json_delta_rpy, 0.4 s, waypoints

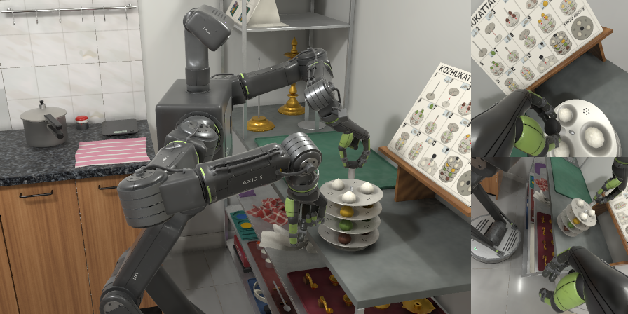R 279 -379 223, -7 -22 -97, 26 94 -23, 18, tips 15 31 124, 23 63 126, 6 63 125, -10 40 66, -21 39 60. L 444 -2 243, 0 0 -100, -93 -36 0, 23, tips 15 -27 124, 24 -65 126, 6 -66 125, -10 -43 56, -22 -42 51. Base. Camera 238 -1361 800, -8 92 -37, 100 8 -1

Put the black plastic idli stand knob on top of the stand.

{"right": {"position": {"x": -0.1, "y": -0.5, "z": -0.1}, "thumb": {"thumb_x": -0.1, "thumb_y": 1.0, "thumb_z": 0.0}, "middle": {"middle_x": -0.1, "middle_y": -0.3, "middle_z": -0.2}, "ring": {"ring_x": -0.1, "ring_y": 0.3, "ring_z": -0.1}, "little": {"little_x": 0.3, "little_y": 0.0, "little_z": 0.0}}, "left": {"position": {"x": 0.4, "y": -10.1, "z": -8.8}, "rotation": {"roll": 0.7, "pitch": -1.0, "yaw": 0.0}, "grip": 0.09, "thumb": {"thumb_x": 1.0, "thumb_y": -16.8, "thumb_z": -4.7}, "index": {"index_x": -1.3, "index_y": 9.6, "index_z": -3.1}, "middle": {"middle_x": -0.3, "middle_y": 8.7, "middle_z": -3.0}, "ring": {"ring_x": -0.2, "ring_y": 0.6, "ring_z": 0.2}, "little": {"little_x": 0.4, "little_y": 0.0, "little_z": 0.1}}, "base": {"forward": 0.0, "left": -0.2, "turn_left": 0.0}}
